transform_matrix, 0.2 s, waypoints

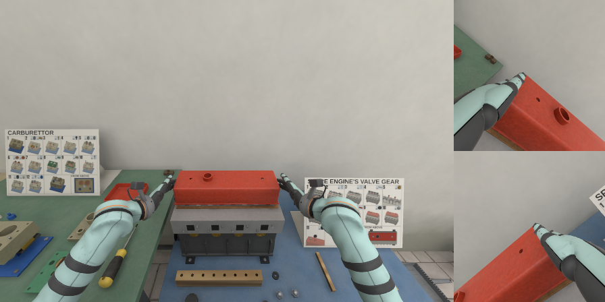R 531 -125 1056, 33 93 -17, 85 -37 -37, 25, tips 47 87 62, 20 120 81, 1 128 86. L 526 141 1054, 37 -91 -16, -84 -40 35, 25, tips 46 -87 63, 20 -121 81, 1 -129 85. Base. Head 1 27. Camera 125 2 1442, 85 1 -52, 1 -100 0
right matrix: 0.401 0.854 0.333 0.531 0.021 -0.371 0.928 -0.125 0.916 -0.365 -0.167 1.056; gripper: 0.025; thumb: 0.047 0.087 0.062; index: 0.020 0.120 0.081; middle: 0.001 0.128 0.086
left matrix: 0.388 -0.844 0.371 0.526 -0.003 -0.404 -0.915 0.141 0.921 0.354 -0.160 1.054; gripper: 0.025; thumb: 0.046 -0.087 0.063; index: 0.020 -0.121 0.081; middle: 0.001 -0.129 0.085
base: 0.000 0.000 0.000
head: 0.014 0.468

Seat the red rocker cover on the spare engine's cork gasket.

right matrix: 0.416 0.870 0.263 0.528 0.010 -0.293 0.956 -0.110 0.909 -0.395 -0.131 1.062; gripper: 0.010; index: 0.020 0.110 0.092; middle: -0.004 0.099 0.106
left matrix: 0.405 -0.864 0.300 0.524 0.008 -0.325 -0.946 0.126 0.914 0.385 -0.124 1.059; gripper: 0.010; thumb: 0.047 -0.087 0.063; index: 0.020 -0.108 0.092; middle: -0.004 -0.100 0.105
head: 0.015 0.469
